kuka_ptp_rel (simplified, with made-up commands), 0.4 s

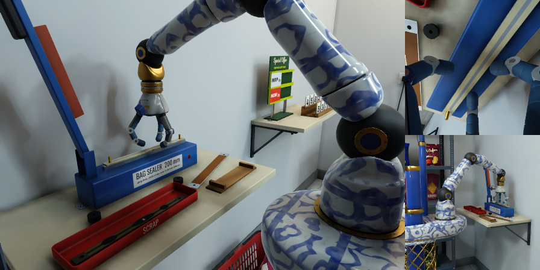R joints -9 33 -1 83 2 63 7, 575 82 949, 0 3 -100, 100 -1 0, 53, tips 0 -35 136, 30 17 135, -29 17 135. Torso joints 491. Base. Camera -2 558 1194, 61 -74 -29, -77 -64 -1

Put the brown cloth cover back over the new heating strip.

PTP_REL {A1 5.76, A2 -8.88, A3 -0.48, A4 15.69, A5 -0.41, A6 -6.79, A7 -9.61}
GRIP(53.0)
